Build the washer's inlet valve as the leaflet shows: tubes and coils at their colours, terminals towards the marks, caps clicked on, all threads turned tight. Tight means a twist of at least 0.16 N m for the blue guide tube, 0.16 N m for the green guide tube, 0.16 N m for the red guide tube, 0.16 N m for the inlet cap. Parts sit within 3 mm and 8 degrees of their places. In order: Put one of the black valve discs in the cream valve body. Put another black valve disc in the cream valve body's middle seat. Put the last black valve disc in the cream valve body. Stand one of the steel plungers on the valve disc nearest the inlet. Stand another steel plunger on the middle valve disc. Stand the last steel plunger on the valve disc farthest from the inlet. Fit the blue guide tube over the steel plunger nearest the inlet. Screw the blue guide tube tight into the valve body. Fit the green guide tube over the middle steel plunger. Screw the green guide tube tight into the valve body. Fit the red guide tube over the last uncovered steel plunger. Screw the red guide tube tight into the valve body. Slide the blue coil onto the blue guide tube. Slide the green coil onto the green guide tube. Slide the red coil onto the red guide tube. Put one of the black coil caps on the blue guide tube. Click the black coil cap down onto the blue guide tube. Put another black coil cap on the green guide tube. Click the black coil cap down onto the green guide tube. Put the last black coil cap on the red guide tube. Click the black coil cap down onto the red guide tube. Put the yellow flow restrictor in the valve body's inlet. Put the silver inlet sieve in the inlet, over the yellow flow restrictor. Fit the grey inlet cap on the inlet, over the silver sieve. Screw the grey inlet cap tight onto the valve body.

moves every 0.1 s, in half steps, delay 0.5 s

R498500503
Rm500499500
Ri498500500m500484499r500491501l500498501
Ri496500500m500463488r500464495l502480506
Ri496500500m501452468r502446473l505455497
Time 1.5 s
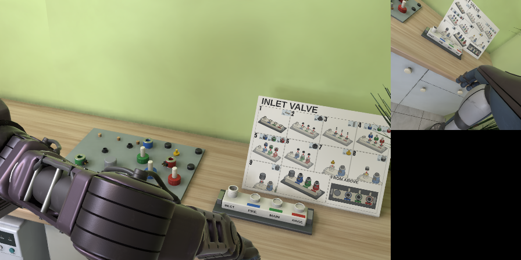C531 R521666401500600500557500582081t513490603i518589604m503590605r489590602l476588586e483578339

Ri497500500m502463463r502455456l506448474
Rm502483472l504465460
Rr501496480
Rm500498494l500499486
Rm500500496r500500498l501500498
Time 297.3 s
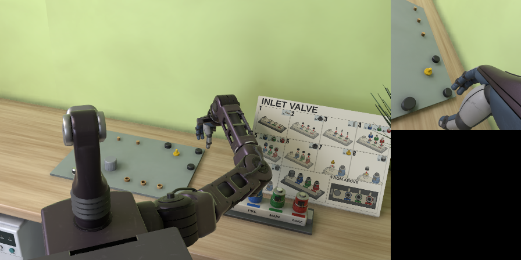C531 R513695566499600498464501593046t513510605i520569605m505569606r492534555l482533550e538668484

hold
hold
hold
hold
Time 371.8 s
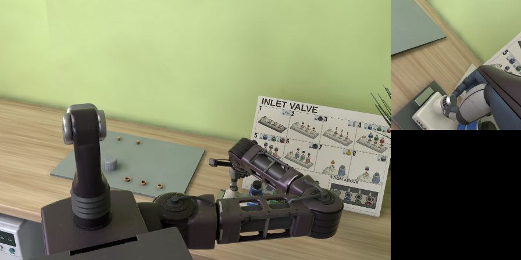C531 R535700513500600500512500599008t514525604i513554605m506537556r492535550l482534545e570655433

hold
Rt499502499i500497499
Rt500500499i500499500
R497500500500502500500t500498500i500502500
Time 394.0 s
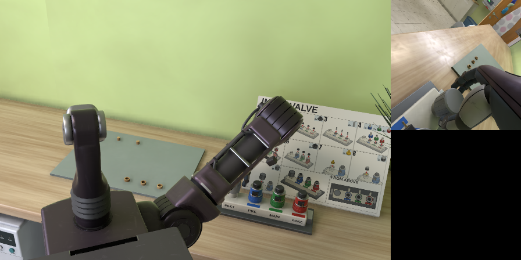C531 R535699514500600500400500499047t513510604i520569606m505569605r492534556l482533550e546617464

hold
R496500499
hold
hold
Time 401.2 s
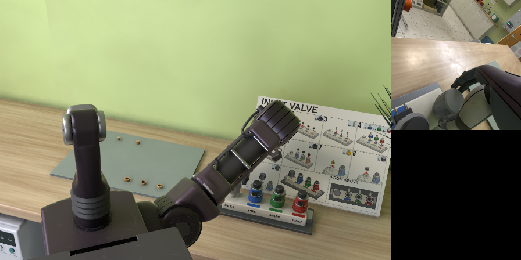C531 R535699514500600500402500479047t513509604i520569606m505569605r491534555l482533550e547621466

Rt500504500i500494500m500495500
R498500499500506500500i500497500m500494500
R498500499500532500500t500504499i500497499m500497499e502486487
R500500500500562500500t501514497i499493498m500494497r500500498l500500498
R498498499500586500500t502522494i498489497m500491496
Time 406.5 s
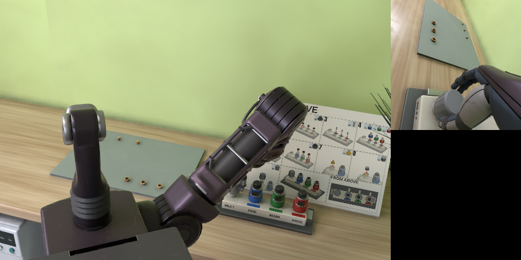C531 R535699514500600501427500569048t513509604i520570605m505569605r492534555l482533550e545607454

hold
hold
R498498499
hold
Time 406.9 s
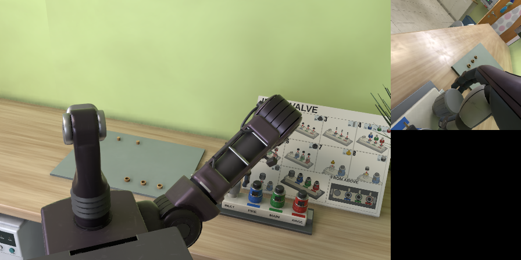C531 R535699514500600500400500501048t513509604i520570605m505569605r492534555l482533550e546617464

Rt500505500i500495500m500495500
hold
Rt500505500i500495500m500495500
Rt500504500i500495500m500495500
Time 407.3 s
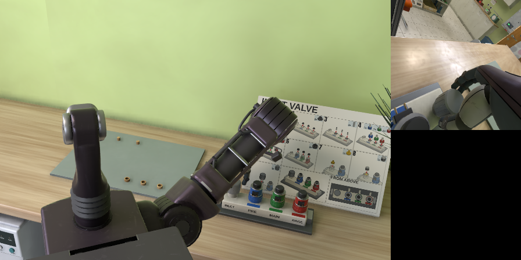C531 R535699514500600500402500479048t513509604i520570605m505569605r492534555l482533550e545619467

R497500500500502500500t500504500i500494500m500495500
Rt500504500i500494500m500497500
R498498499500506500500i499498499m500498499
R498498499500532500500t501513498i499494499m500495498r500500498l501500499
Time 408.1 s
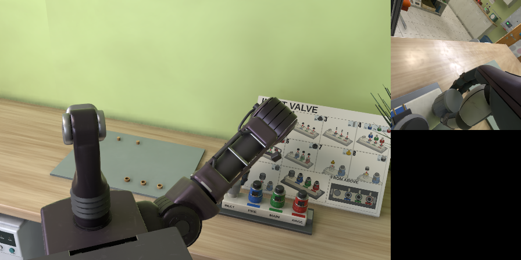C531 R535699514499600500402499481035t513514605i521562606m506562606r492534555l482533550e545620467

R497498500500610500500t503523494i499487497r500500498
R497498500500608500500r500500498l500500498
R497498500500610500500
R497498500498608499500r500500498l500501498
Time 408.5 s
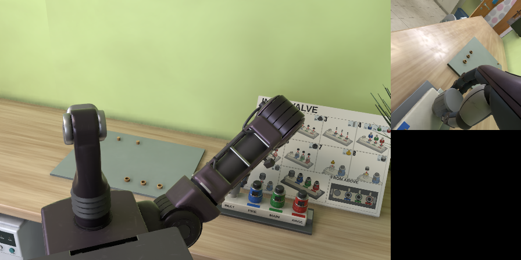C531 R535699514499600500404499528032t512516604i520562606m505561605r492534553l482533548e547615461

R497500500498610499500
R497500500500608500500
R497498500501608498500r499501498l500501498
R496498502501608498500e486516549
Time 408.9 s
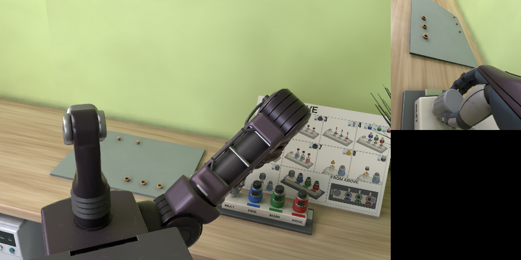C531 R535699514499600500452499588032t512516605i520561605m505560605r492534551l482533546e547607451

R496500502500608500500
R496498502500610500500e460508572
R496498502500610500500
R496500502498608499500r500501499e444506570
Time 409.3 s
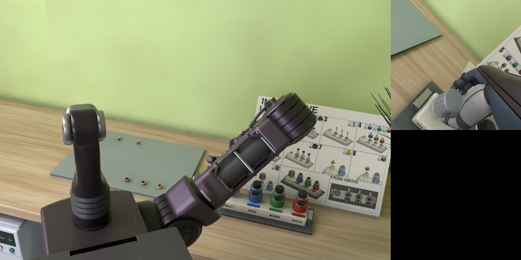C531 R535699514499600500529500596032t512516605i521561605m505560605r492534549l482534544e549607447

R498500503500608500500e429498567
R498500503500610500500e431502561
R498498503500606500500e440510553
R498500503500596500500e449512542
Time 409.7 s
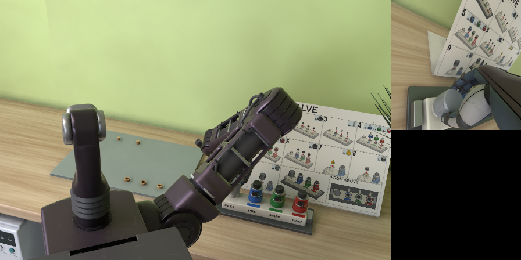C531 R535699513500600500588500547032t512516605i521561605m505560605r491535547l482535543e544609458

R498500503502578501500e464514533
R498498503502546501500
R498498503502516501500
Rt505524493i498488497r500501500
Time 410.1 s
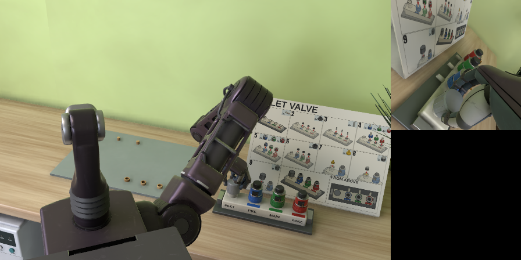C531 R535699513500600500596500471032t512516605i521561605m505560605r491536547l482535543e531610472

hold
Rt503518496i498491498m500492498
Rt500506499i500496499m500497499r500499500
R500498503501494498500t499498500i501500500m500501500r500499500
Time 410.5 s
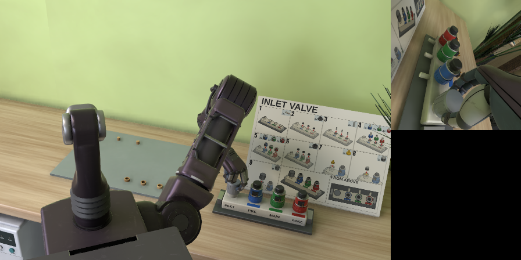C531 R535699513500600499572500431032t511516605i521561605m505560605r491536547l482535543e524612479

R500500503501470498500t499496500i501502500m500503500
R499500502502440501500t499495500i500504500m500505500
R498498499502414501500t500493500i499508500m501508500r500499503l500500502e521476468
R498498499500396500500t501496500i499506500m501507499l500499502e545482456
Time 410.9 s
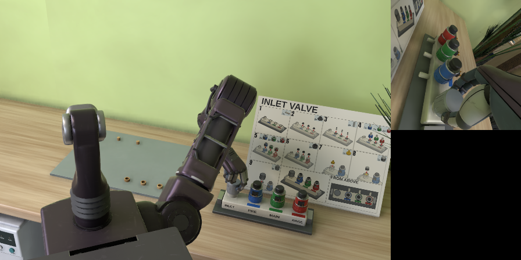C531 R535699513500600499572500431032t513516605i520562605m504561606r492536547l482535543e524612479

R500498497500390500500i500503500m501504499r500499506l501498505e566494447
R500500497500392500500m500500499l500499503e585508438
R498500499503392500500m500499500e585514431
R497500500503392500500r500500502l500500501
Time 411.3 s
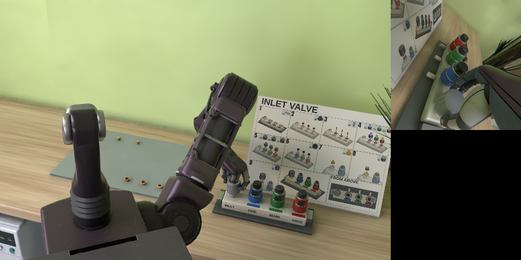C531 R535699514500600500589500454041t511512605i521565605m504565606r492535547l482535543e524610477

R497498500501390498500t500501500r500500502l500500501
R497498500501390498500e541496431
R498498499500390500500l500500501
R498498499500390500500r500500501l500500501
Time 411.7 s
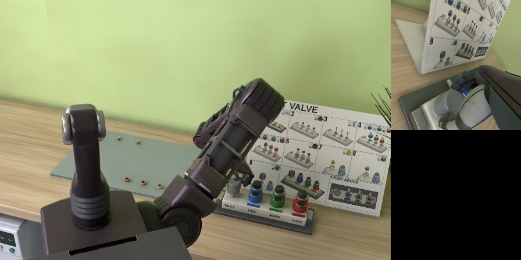C531 R535699514500600499595501530048t512509605i520570606m505570605r492534553l482533547e536608466

R500498500500390500500l501499502
R500498500503390500500l501500501
R499498502503392500500e480494530
R499498502500392500500l500500501
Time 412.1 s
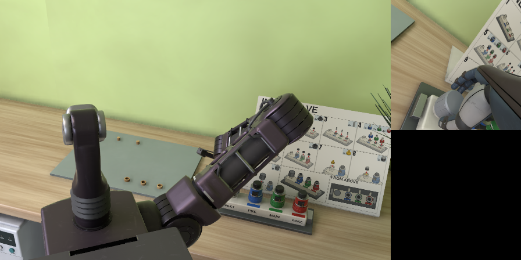C531 R535699514500600500546500589048t513509605i520569606m505570605r492534555l482533548e548609452

R501500498498392499500
R500500500498390499500
R498500499498392499500
R498500499499394502500
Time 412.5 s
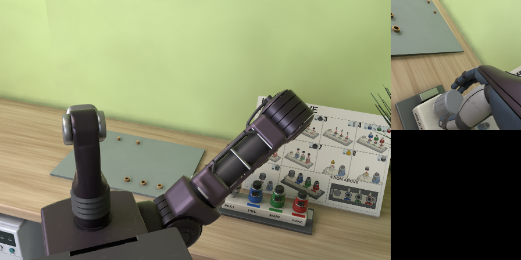C531 R535699514500600501469499595047t513510605i520569606m505570605r492534556l482533550e547605448

R497500500499406502500
R498500499500422500500
R497498498500452500500
R497498498
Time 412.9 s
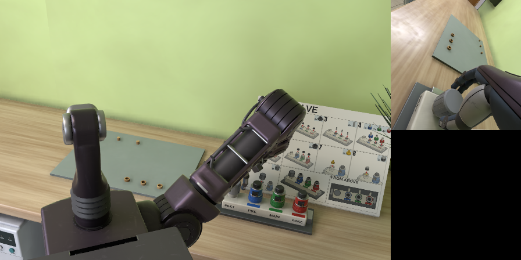C531 R535699514500600501410500544047t513510605i520569606m505570605r492534556l482533550e546610457

hold
hold
Rt500505500i499495500m500495500
R497498498
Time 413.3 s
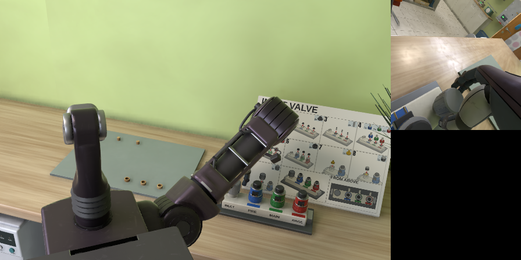C531 R535699514500600501401500483047t513510605i520569606m505570605r492534556l482533550e546619466

Ri500495500m500495500
R497498498500502500500t500504500i500495500m500495500
Rt500504500i500495500m500495500
R498500499500506500500t500499500i500494500m500495500
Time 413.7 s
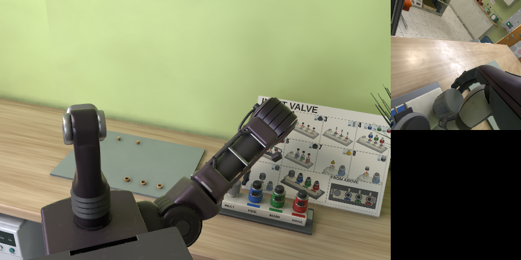C531 R535699514500600500402500480047t513510605i520569606m505570605r492534556l482533550e545620467

R498500499500530500500t500505499i500497499m500498499
R498500499500560500500t501517497i499492498m500494498r500500498l500500498
R498498499500586500500t503528492i498488497m500489496l501500498
R498498499500600500500t503528492i498488497m499488496r500500497
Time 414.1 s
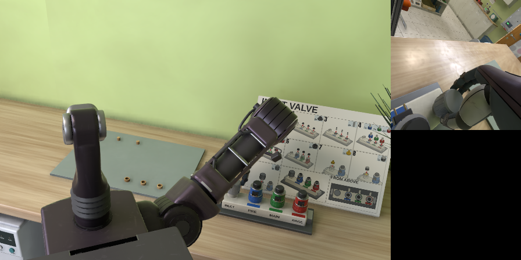C531 R535699514499600500402499481036t513514605i520563606m505563605r492534556l482533550e545619467

R498498499500608500500t503529490i498486496m499487495l501500498
R497498500500608500500t503528491r500500498
R497498500500608500500r500500498l500500498
R499498502500606500500t504528491m500487496r500500498l500500498
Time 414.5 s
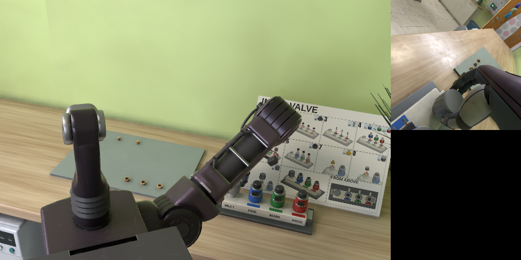C531 R535699514499600500400499510033t512515604i520561605m505562605r492534555l482533550e547617464

R500498500498608499500
R500498500500608497500r500500498l500500498
R498498499500608497500
R497498500500606500500e506520522
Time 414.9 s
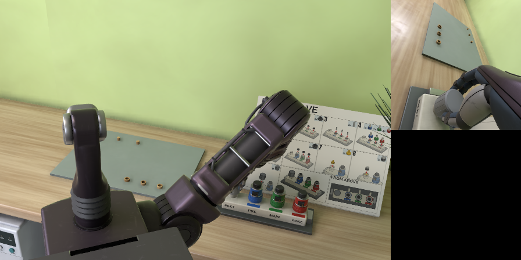C531 R535699514499600500435499576032t512516604i520561605m505561605r492534552l483533547e547608453

R497498500500608500500r500501498l500501499
R497498500500608497500e474512563
R497498500500606497500e461508571
R497498500500604500500
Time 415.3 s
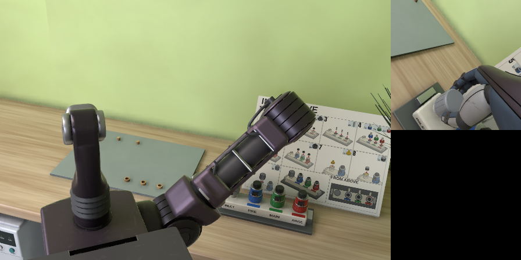C531 R535699514499600500508500600032t512517604i520561605m505562605r492534550l482533545e548606447

R498498499500596500500e459508559
R498498499500582500500m500486495r499501499l500501499e451498551
R498498499500564500500e448492541
R498498499500554500500t503520495i498489498m500490497
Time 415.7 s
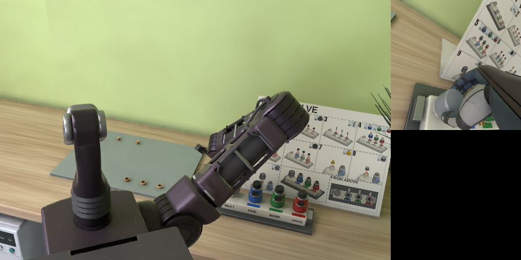C531 R535699514500600500576500566032t513517604i520561605m505562605r492535548l482534544e547610455

R498498499500550500500t505522494m499488496r500501499
R498498496500550500500t507524493i498487497m499486495e474504523
R498498496500548500500t509527491i498486496m499484494e466498523
R498498496500548500500t510528491
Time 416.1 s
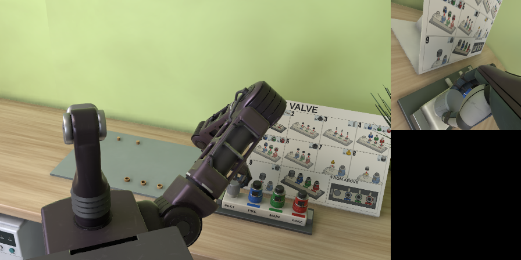C531 R535699514500600500600500507032t511517604i520561605m505562605r492535548l482534543e538610467

R498498496500550500500t511527491m499485495e481510519
R498498496500548503500t512527491i496486496e476506520
R498498496500532500500
R496498495500512500500t515527491
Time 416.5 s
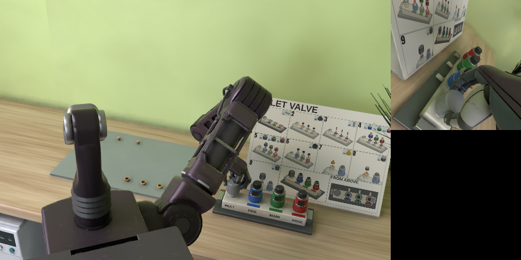C531 R535699514500600500596500471032t508517604i521560605m506563605r491536547l482535543e531610473

hold
Rt518527491i495486496m499484494
R496498495t514521494i497489497m499488496
Rt505507499i498496499m500496499
